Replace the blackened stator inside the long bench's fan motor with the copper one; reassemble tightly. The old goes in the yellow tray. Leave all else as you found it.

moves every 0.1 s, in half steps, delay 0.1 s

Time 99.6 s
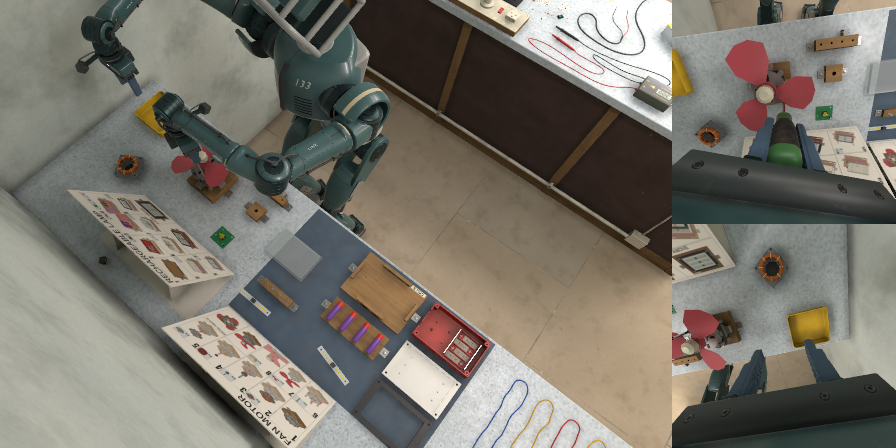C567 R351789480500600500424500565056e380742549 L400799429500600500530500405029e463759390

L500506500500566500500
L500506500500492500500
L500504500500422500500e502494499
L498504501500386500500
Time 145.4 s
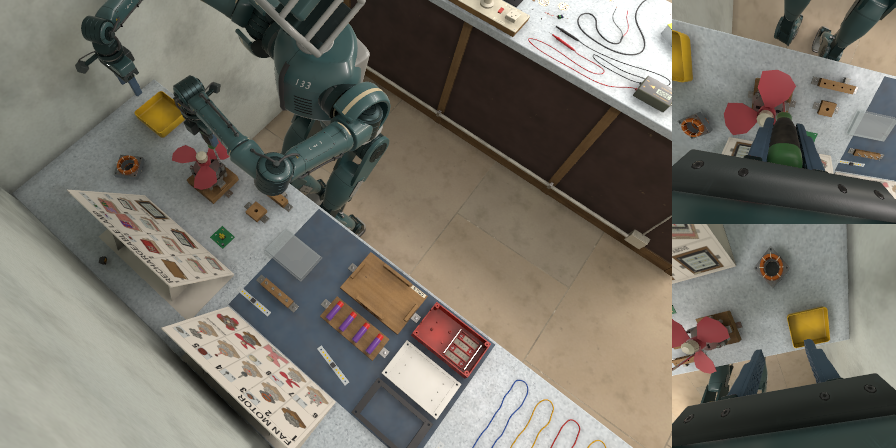C567 R351789480500600500424500565056e380742549 L411799441500600500559500420029e463758390

L502502499500600500500
L501508498500568500500
L499506498500492500500
L498504501499420498500e502486501
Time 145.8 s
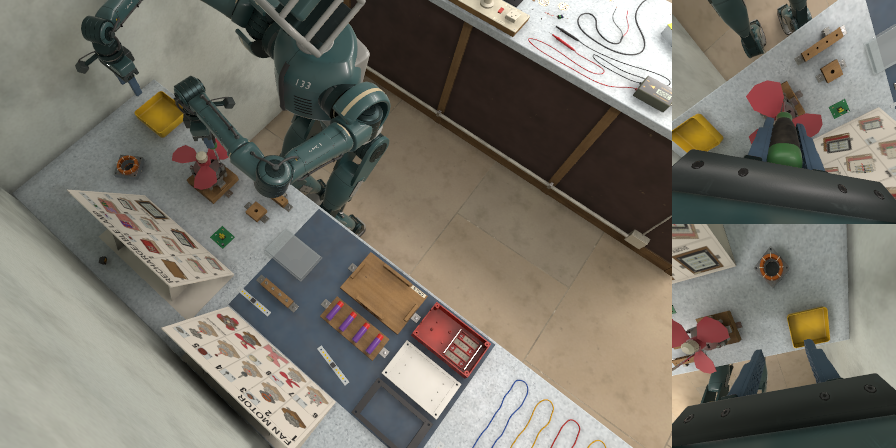C567 R351789480500600500424500565056e380742549 L411799441499600500504500400029e463760389

L499504502499386498500
L499504502500378500500
L501504502498378501500
L498504501500378500500e504484501
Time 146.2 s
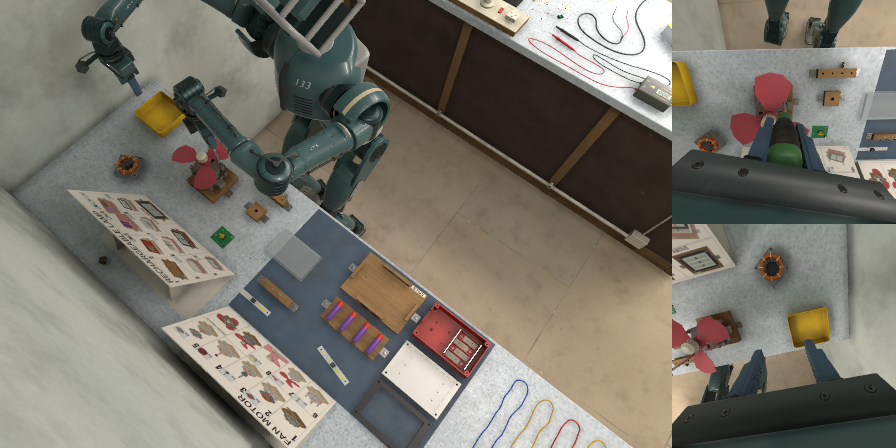C567 R351789480500600500424500565056e380742549 L411799441500600500575500433029e464757390

L498504501500376500500
L498504499500376500500
L498504499500376500500e504484501
L498504499500376500500
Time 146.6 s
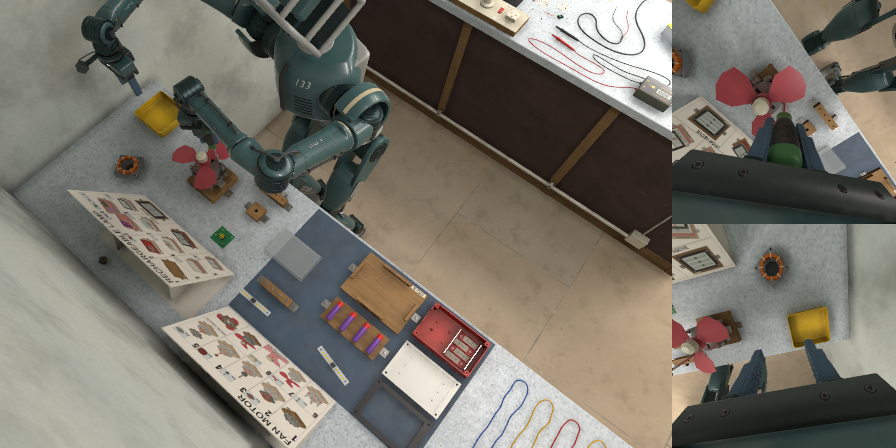C567 R351789480500600500424500565056e380742549 L410799441500600500599500515029e464754390

L498504499500378500500e505478503
L499504498500378500500
L499504498500376500500
L499504498498376501500e507476504
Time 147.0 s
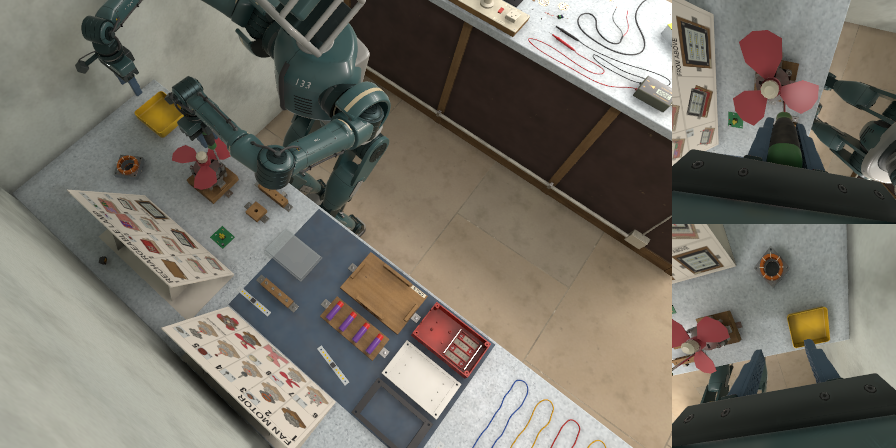C567 R351789480500600500424500565056e380742549 L410799441500600500551500586029e465749391

L499504498500378500500
L499504498500378500500e508474506
L499504498500378500500
L502504499498376501500
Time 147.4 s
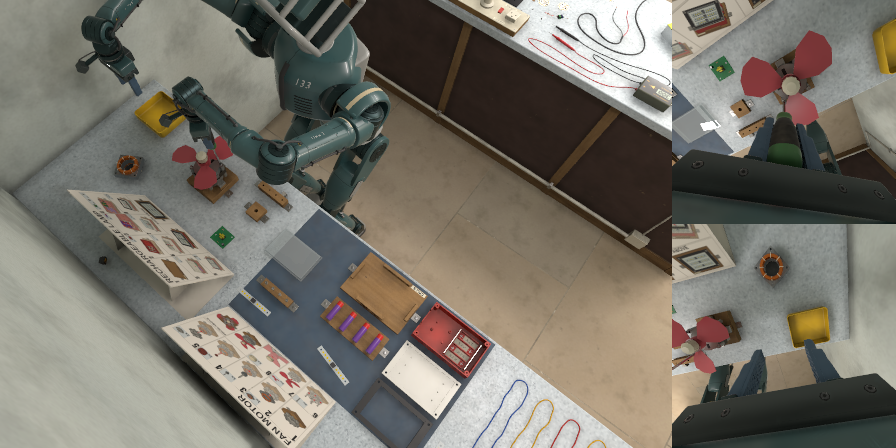C567 R351789480500600500424500565056e380742549 L410799441500600500465500594029e467744392

L502504499498376501500e509472510
L501504498500378500500
L501504498500378500500e509468512
L502504499498386501500
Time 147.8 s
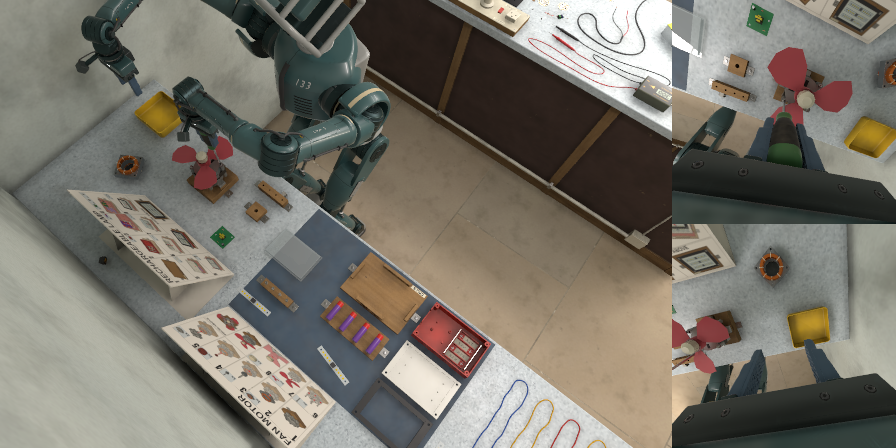C567 R351789480500600500424500565056e380742549 L410799440500600501405500532029e469738394

L502504499498426501500
L500504500
hold
hold
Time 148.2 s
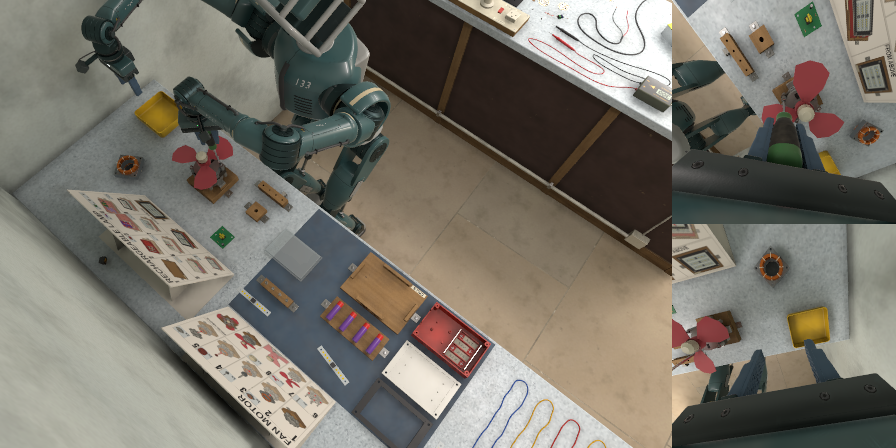C567 R351789480500600500424500565056e380742549 L411799441500600500401500489029e470736395

L500500500500514500500
L499496498500536500500
L498494499500572500500
L498496499500602500500e492522492
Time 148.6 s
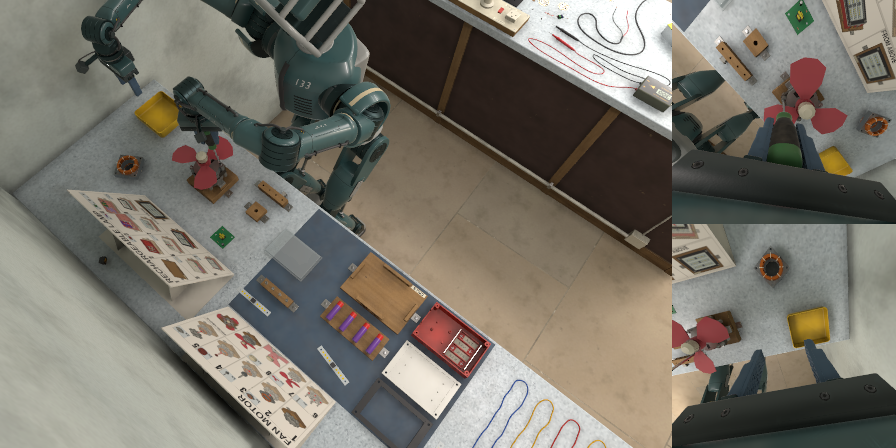C567 R351789480500600500424500565056e380742549 L410798440500600500401500517029e469738394

L498500501500618500500
L499500502500622500500
L501500502499622498500e492524494
L500500500499622498500
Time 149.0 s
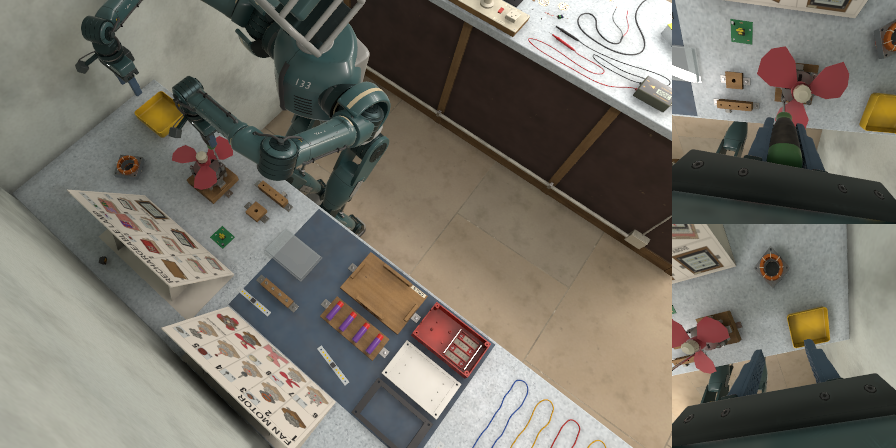C567 R351789480500600500424500565056e380742549 L410798441500600500450500587029e467744392

L498500501500622500500
L499500502500622500500e493522496
L501500502500622500500
L501500502500622500500
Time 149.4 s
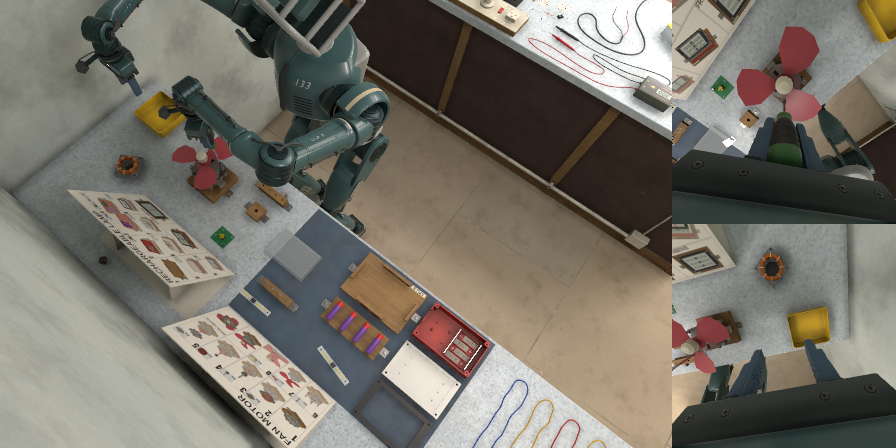C567 R351789480500600500424500565056e380742549 L410798441500600500537500593029e466749391

L501500502500622500500e495518497
L501500502500622500500
L502500501499622498500
L502500501499622498500e494518500
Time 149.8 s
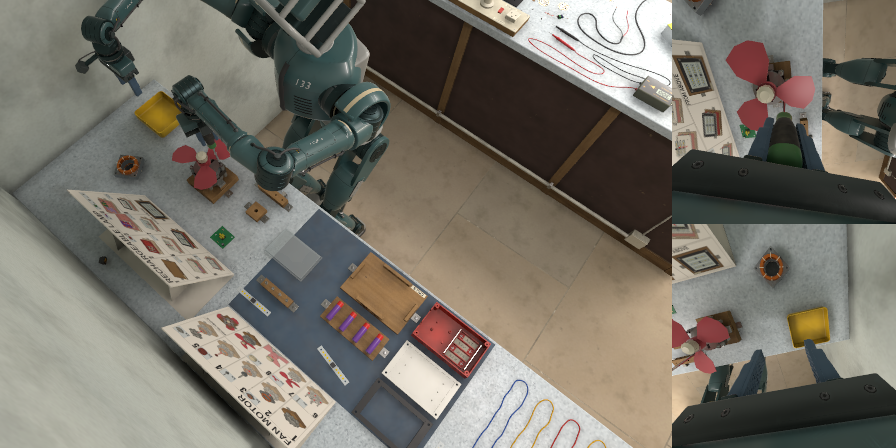C567 R351789480500600500424500565056e380742549 L410798441500600500596500530029e464753390

L500500500500622500500
L500500500502622499500
L502500499502622499500e498512499
L502500499500622500500
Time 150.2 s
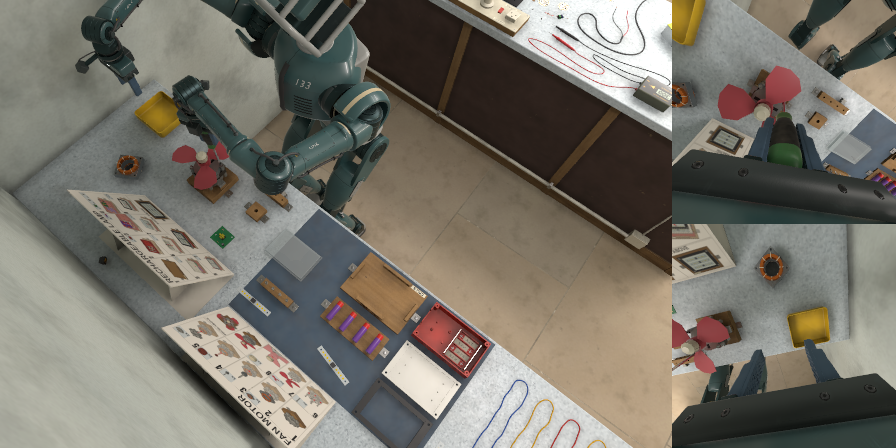C567 R351789480500600500424500565056e380742549 L410799441500600500583500444029e463757390

L502498499500624500500
L502500499500620500500
L500504500502600499500e498514499
L500508500500566500500e503498497
